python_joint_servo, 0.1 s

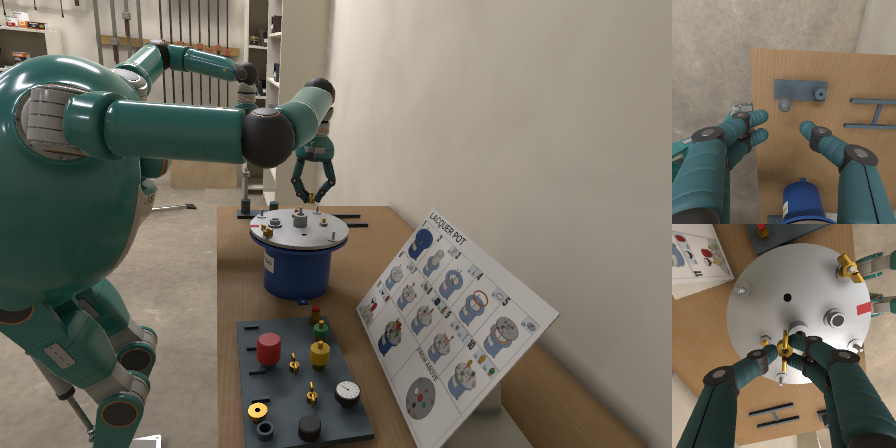R joints 102 45 -62 90 -90 100 84, 518 -75 245, 1 0 -100, -96 28 -1, 8, tips 0 -15 145, 12 12 147, -12 9 146. L joints 94 108 -74 115 -75 83 28, 395 423 248, 1 0 -100, 100 -1 1, 34, tips 0 26 145, 12 -25 147, -12 -25 146. Torso joints 434. Base. Camera 296 -1024 561, 27 89 -37, 96 -26 9
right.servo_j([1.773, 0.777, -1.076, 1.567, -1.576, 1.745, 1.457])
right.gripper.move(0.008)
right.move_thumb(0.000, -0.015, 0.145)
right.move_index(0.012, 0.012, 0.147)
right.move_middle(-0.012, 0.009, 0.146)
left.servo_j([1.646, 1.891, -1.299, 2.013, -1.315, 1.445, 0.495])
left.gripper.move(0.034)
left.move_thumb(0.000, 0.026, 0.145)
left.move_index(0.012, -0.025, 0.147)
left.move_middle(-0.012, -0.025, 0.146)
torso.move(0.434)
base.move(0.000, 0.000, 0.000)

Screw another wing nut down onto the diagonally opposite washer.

right.servo_j([1.834, 0.619, -1.105, 1.366, -1.604, 1.738, 1.510])
right.gripper.move(0.000)
right.move_thumb(0.000, -0.009, 0.143)
right.move_index(0.012, 0.006, 0.145)
right.move_middle(-0.012, 0.007, 0.146)
left.servo_j([1.645, 1.892, -1.299, 2.013, -1.313, 1.443, 0.493])
left.move_thumb(0.000, 0.026, 0.146)
left.move_index(0.012, -0.025, 0.146)
